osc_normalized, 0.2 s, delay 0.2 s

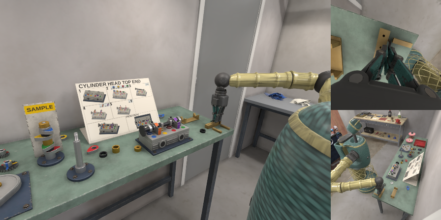R 625 -442 54, -3 1 -100, -100 4 4, 4. Base. Camera 90 432 456, 71 -61 -35, -64 -77 5

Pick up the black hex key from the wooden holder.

[-0.020, 0.000, 0.070, 0.000, 0.000, 0.000, 1.00, 0.000, 0.000, 0.000]
